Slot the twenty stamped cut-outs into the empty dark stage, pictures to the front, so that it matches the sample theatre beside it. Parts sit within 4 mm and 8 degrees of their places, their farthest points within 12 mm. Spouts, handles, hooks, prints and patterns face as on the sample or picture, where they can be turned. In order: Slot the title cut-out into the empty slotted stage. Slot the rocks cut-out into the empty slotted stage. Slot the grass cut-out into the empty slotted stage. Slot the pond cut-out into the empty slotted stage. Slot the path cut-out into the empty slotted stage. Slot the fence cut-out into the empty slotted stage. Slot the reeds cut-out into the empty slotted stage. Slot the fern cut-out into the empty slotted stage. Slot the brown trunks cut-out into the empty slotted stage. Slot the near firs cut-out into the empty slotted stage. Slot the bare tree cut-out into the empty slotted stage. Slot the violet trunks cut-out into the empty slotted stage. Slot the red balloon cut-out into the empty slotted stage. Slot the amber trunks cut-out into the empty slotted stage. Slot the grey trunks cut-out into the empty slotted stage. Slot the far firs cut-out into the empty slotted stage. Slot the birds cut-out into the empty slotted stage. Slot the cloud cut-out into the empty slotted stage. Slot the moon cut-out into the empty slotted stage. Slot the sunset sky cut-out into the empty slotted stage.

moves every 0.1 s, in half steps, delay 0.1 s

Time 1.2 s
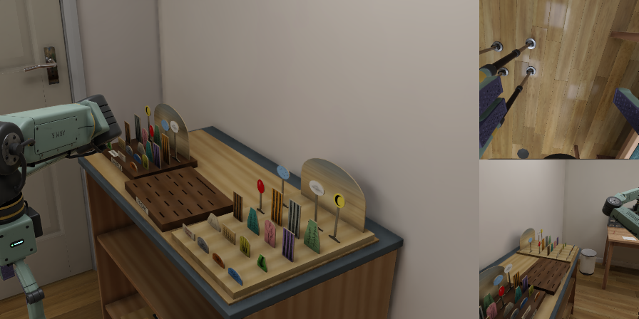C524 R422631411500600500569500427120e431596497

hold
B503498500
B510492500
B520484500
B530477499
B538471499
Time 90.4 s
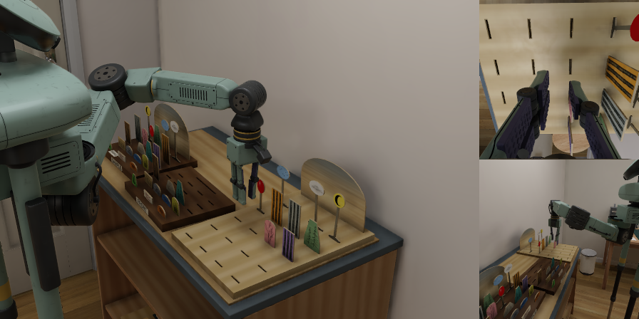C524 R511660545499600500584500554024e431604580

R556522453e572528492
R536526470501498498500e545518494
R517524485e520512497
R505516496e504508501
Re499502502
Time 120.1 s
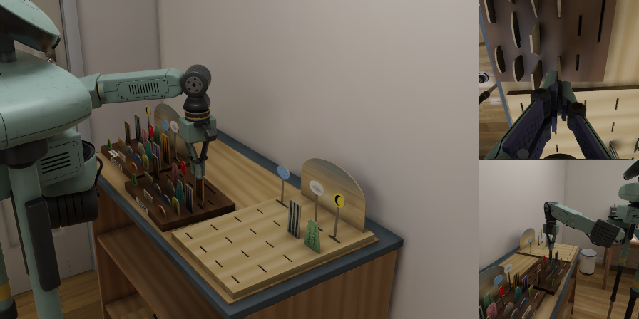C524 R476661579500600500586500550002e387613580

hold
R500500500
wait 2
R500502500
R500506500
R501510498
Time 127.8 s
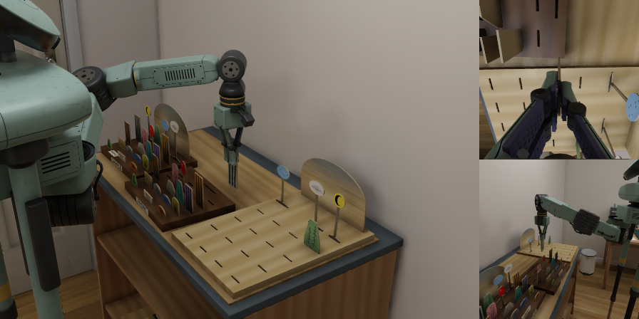C524 R495650585501600500585500553002e406606581

R419482574
R423482572499502502500
R423482572
R421482573502502501500
R421482573
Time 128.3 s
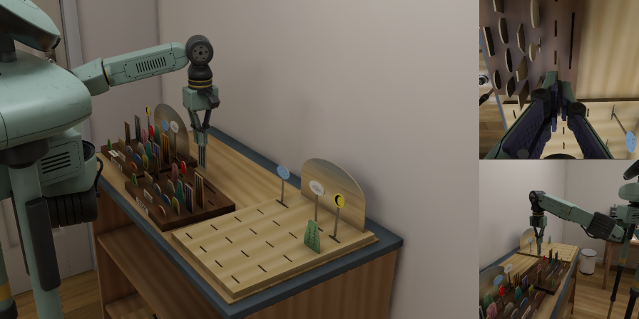C524 R473645604500600499585500552002e389607579

R421482573
R421484570
R425490569500502500500
R434502560
R456526542e479504491
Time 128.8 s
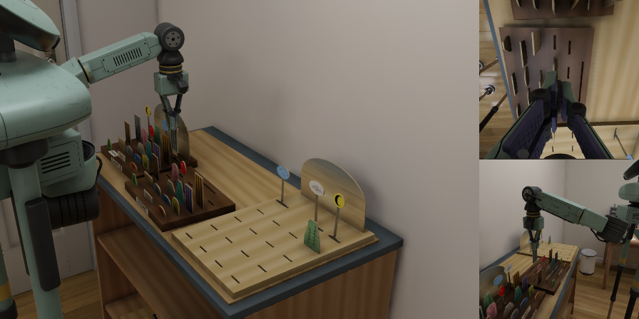C524 R452642622501600499586500551002e380609576

R479550521e480496490
R492568507e482506494
R497574500
R500562500
R500542500
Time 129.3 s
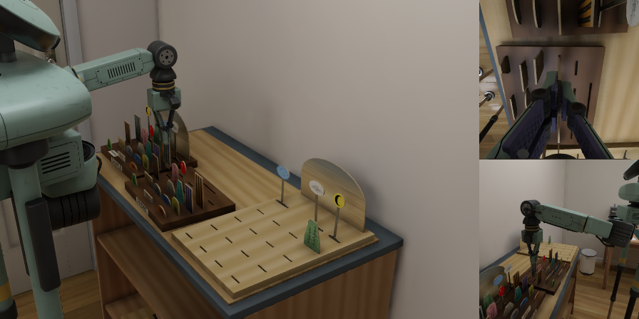C524 R449658625500600500586500551002e376613575

R501520498
hold
hold
R500500500
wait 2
R500502500
R500506503
R500510503
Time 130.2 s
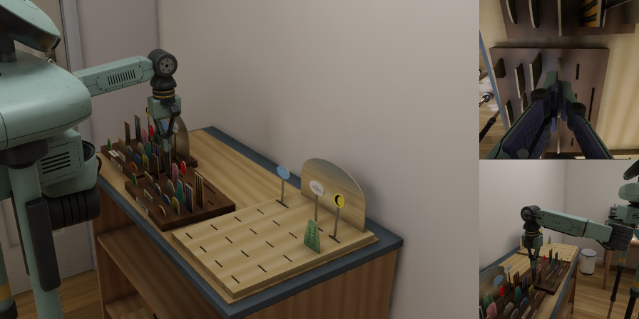C524 R449661625500600500586500551002e375614575

R500512500
R500512500
R500512500
R500512500
R498512499
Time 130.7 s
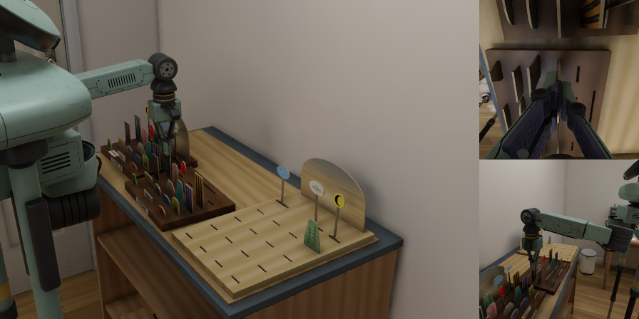C524 R450664626500600500586500551002e375616576

R500510500
R500506500
hold
hold
hold
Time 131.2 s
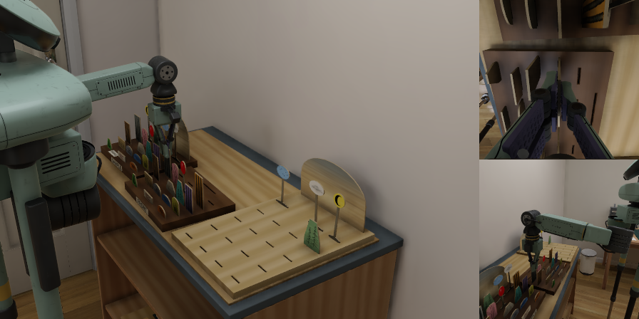C524 R449666625500600500586500551002e375616575

R500502500500500500510
R500502500500500500508
hold
hold
hold
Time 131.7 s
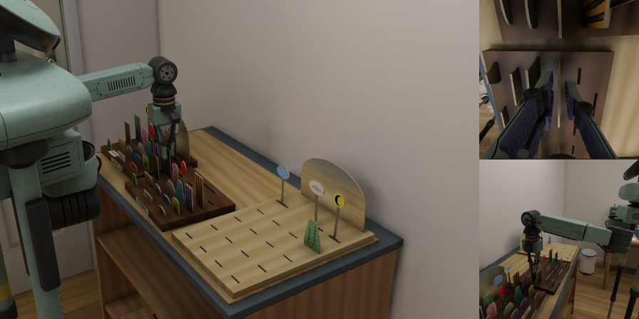C524 R449666625500600500586500551014e375616575

hold
R500482500
R500464500
R505450496
R511448489
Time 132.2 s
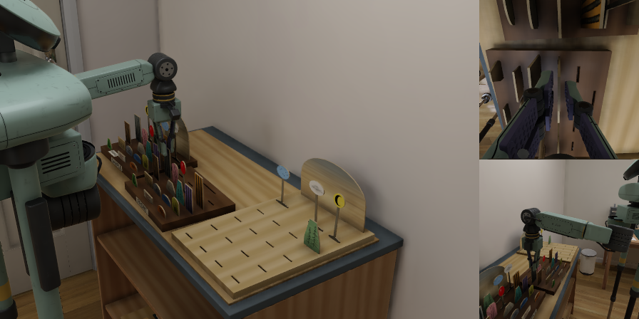C524 R449661625500600500586500551014e376613575

R531460469
R553478447
R568494434
R577500426500498500500
R577502426
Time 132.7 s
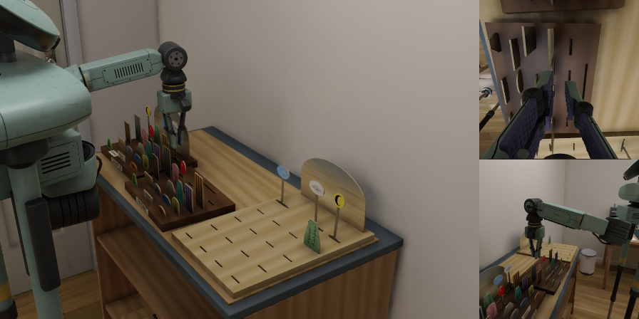C524 R462654613500600500586500551014e382609576

R577502426
R577502426
R577502426
R576502427498498499500
R577502426
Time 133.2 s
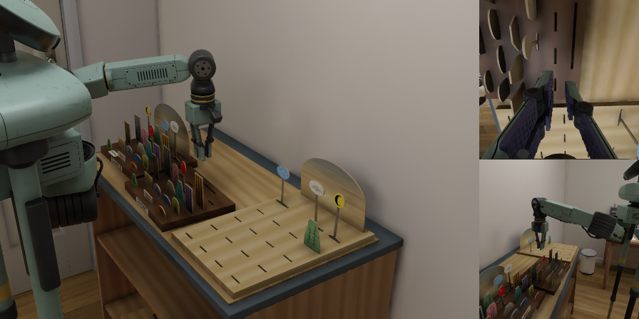C524 R481655595500600501585500552014e393606579

R577502426
R575504424500498500500
R575504424
R576502427
R578502424e586514503
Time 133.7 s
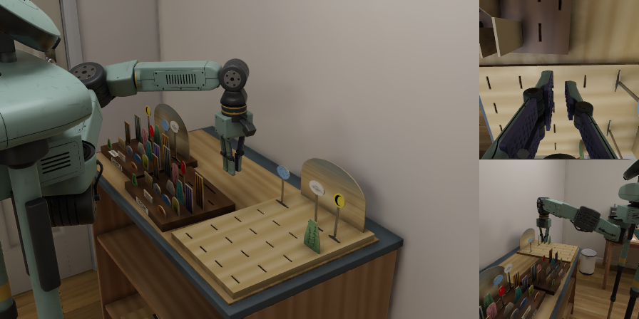C524 R503655573500600500585500553014e416602581

R577502426e590522501
R578504424498498499500
R577502426500498500510
R577502426
R577502426
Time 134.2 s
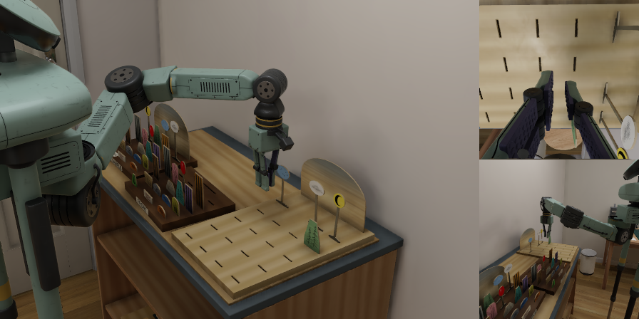C524 R522656555499600500584501554014e436604579

R578502424500498497500
R576506427
R567514435
R554524446
R534528466
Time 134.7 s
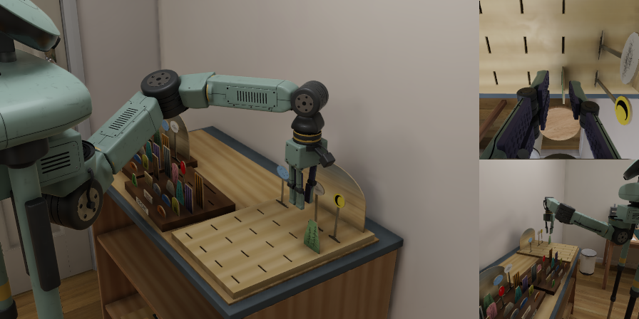C524 R544658535500600500584500555024e462605568

R517526485
R505516496
hold
hold
hold
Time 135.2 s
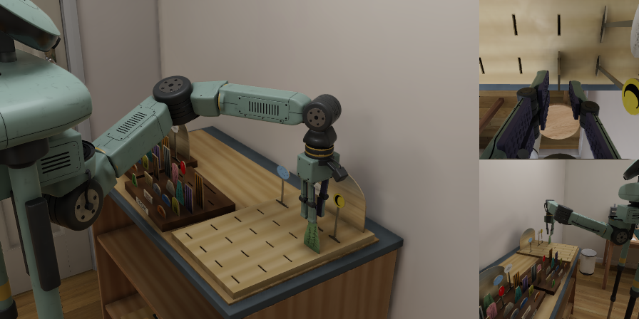C524 R547663531500600500584500555024e464607567

hold
R500524500
R500546500
R500546500
R500528500500498500476
R500514500
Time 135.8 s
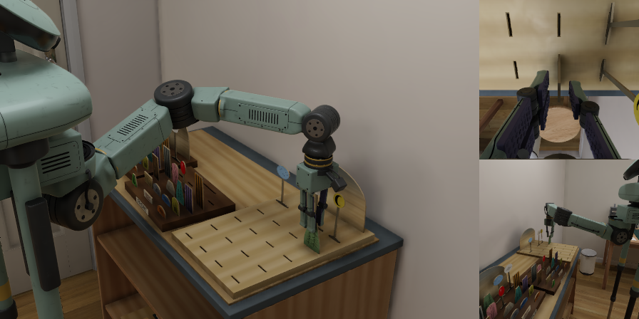C524 R547670531500600500584500555024e465611568

R500506500
R500502500
hold
hold
R500496500
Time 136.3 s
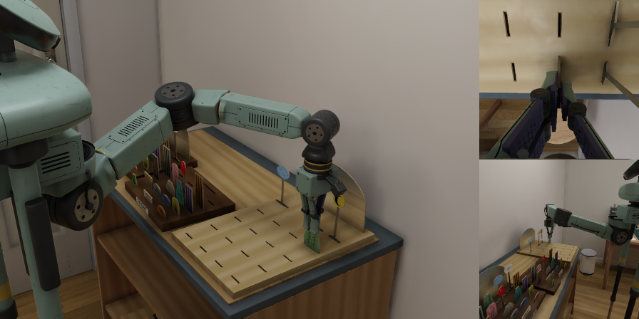C524 R547672531500600500583500556003e465611568

R500480500
R500466500
R500472500
hold
hold
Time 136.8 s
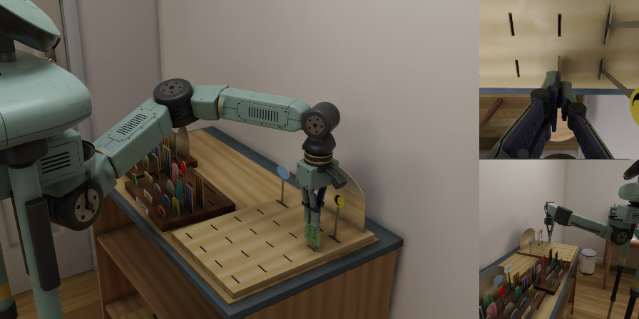C524 R547667531500600500583500556003e464609567

hold
R491490508
R481482521
R461484541500502500500
R442492559
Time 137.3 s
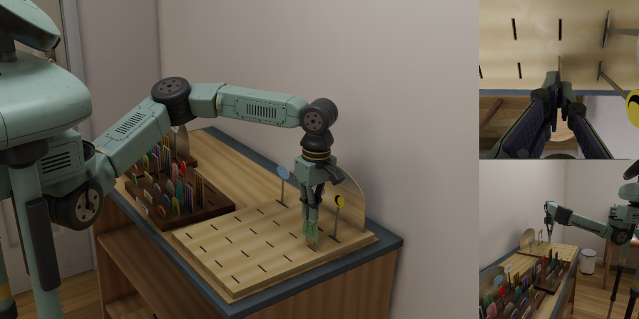C524 R544664534500600500583500555003e459608570

R431494571
R427494575499502502500
R423496577
R425496576
R426496577
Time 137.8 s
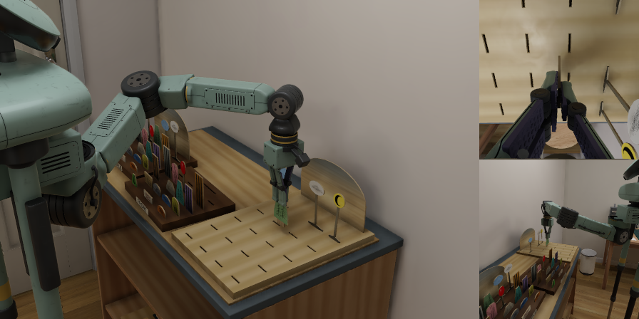C524 R525663553500600500584500554003e436607580

R425496579500502500500
R426496577
R427496575
R427496575500502503500
R425496579
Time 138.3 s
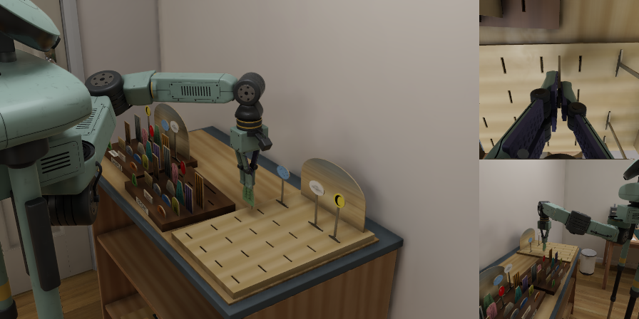C524 R505662574501600500585500553003e413609583

R426496577
R426496577
R426494577500502500500
R426494577
R423496577
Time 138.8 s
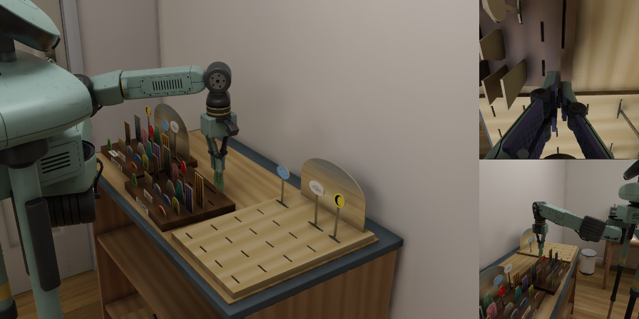C524 R485660594500600499586500552003e395612582

R427500575502502501500
R437508565
R446518557
R465526536
R482526517
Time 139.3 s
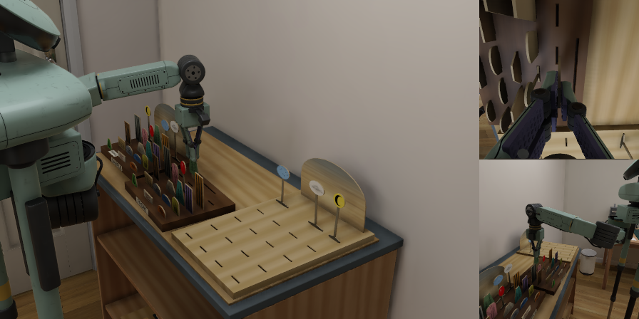C524 R468663612500600499586500551003e385616580

R498516503
hold
R500500500
hold
hold
R500504500
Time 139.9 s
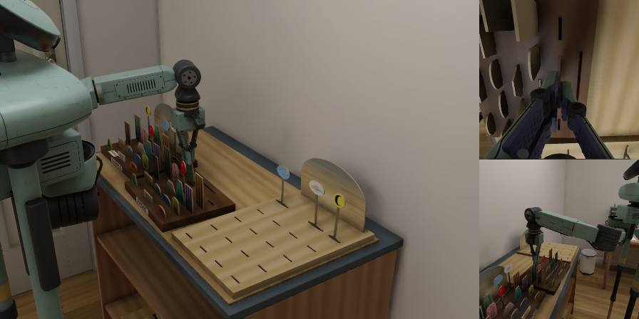C524 R467665613500600500586500551003e384617580

R500510500
R500512500
R500512500
R500510500
R500510500
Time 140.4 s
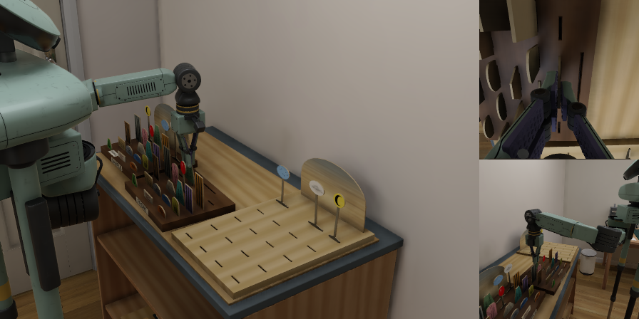C524 R467668613500600500586500551003e384618580

R500512500
R500512500
R500508500
R500504500
hold
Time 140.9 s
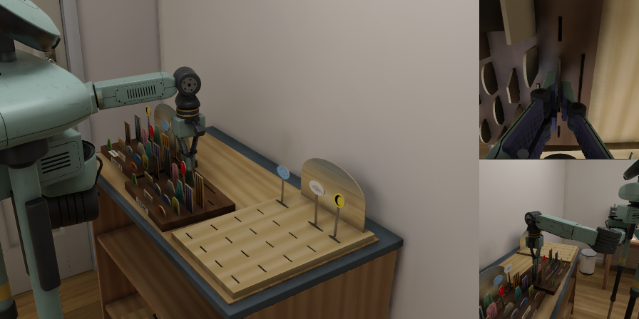C524 R467670613500600500586500551003e383619580

hold
R500502500500500500510
R500502500500500500508
hold
hold
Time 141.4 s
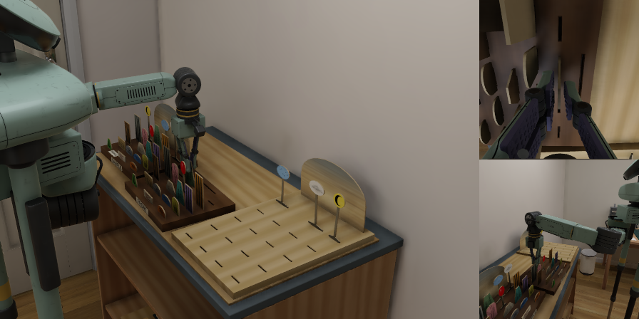C524 R467671613500600500586500551014e383619580

hold
hold
hold
R500482500
R501464498
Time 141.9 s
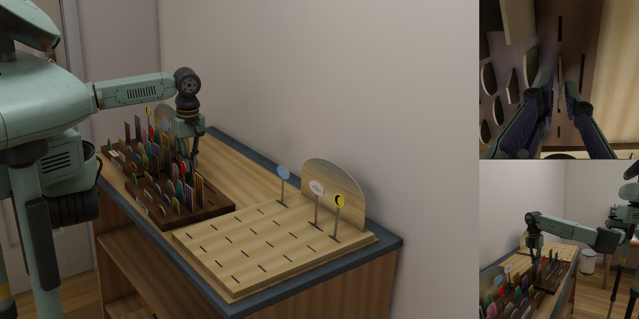C524 R467670613500600500586500551014e384619580

R507446498
R518442493
R547452481
R578466467500498500500
R596478460
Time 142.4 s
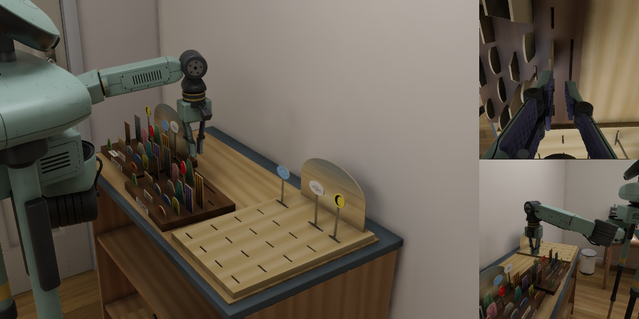C524 R477657609500600500586500551014e392612581

R603480458500498500500
R600482458500498500500
R604482456500498500510
R603484458501498498500
R604484456501498498500
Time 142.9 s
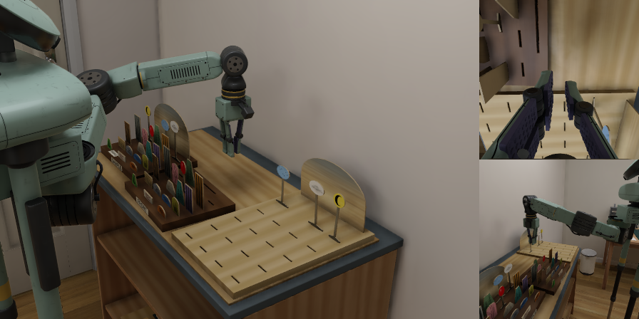C524 R504652598499600500585501553020e417607583

R603484458501496498500
R600484458
R592494462
R580506468501498498500
R554518478
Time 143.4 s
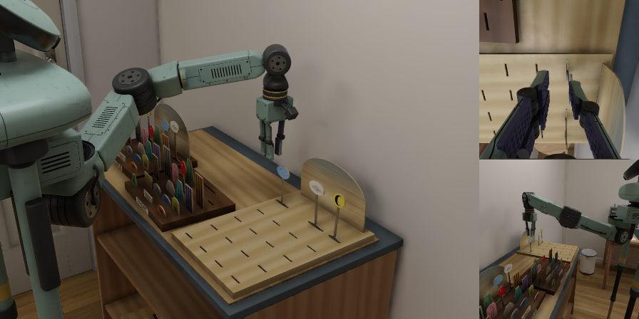C524 R530650587499600500583500555024e442606578

R524524491
R507518498
R500506500498500499500
hold
R500500500
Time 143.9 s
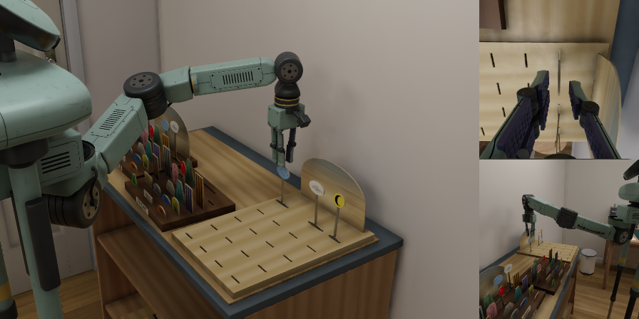C524 R533653586500600500583500555024e445608577

R500504500
R500524500
R500542500
R500542500
R500530500500500500476
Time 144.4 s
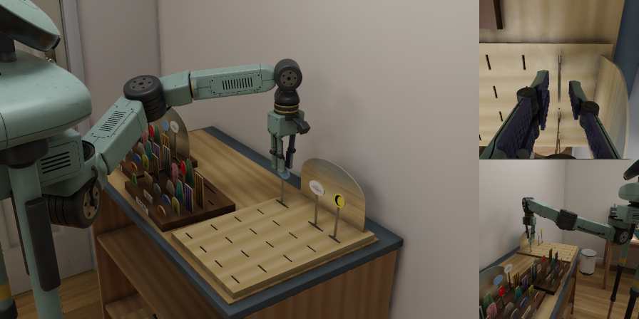C524 R533660586500600500583500555024e444611579

R500516500
hold
hold
R500500500
hold
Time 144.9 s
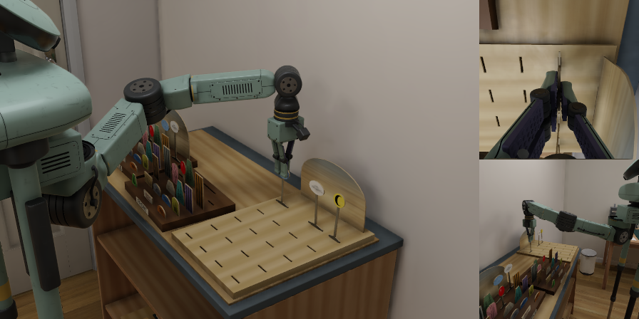C524 R533662586500600500583500555003e444612579

R500498500
R500480500
R500466500
R500472500
R500490500
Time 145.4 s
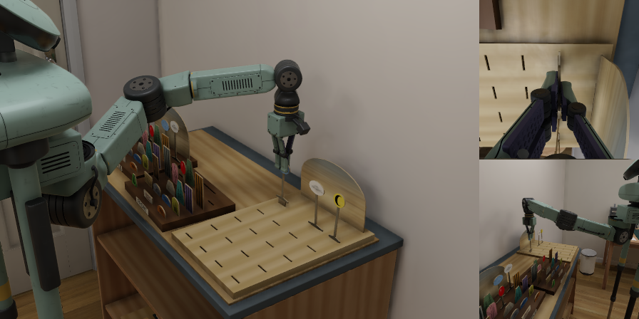C524 R533657586500600500583500555002e444610578

hold
hold
R489490501
R472480507
R441480515500502500500
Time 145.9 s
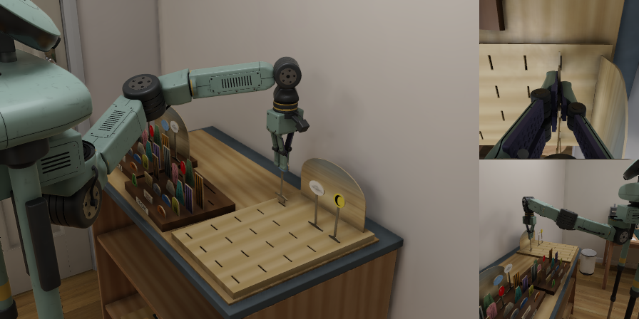C524 R531655586500600500583500555002e442609579

R414486520
R399490523500502500500
R392490526499504502500
R392490526499504502500
R392492526
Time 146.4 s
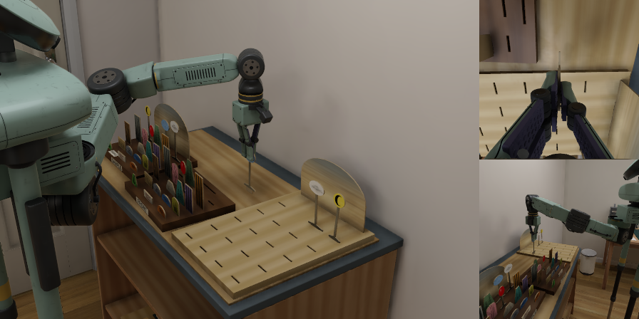C524 R505652592501600501585499553002e416607582

R393492524499502502500
R393494524499504502500
R405502523
R420514519499502502500
R447522513
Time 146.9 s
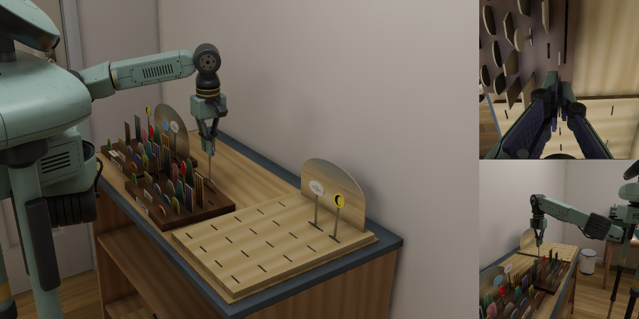C524 R479652598501600500586499551002e392609580

R475524506
R493518502
R499510502
hold
hold
